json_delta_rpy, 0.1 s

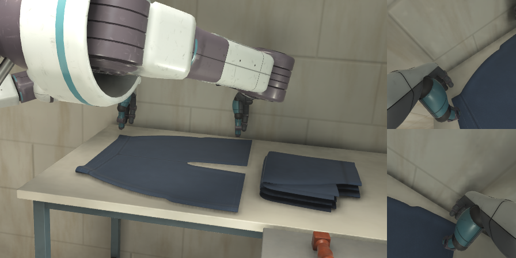R 1033 -239 59, -1 0 -100, 99 13 -1, 62, tips 21 17 153, 30 99 154, 6 99 154. L 881 147 68, 0 0 -100, -99 -13 0, 62, tips 22 -17 153, 30 -99 155, 6 -99 154. Base. Camera -570 -551 500, 92 28 -27, 31 -95 6

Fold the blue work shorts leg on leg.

{"right": {"position": {"x": 0.6, "y": -0.1, "z": -2.9}}, "left": {"position": {"x": 0.6, "y": -0.4, "z": -1.8}}}
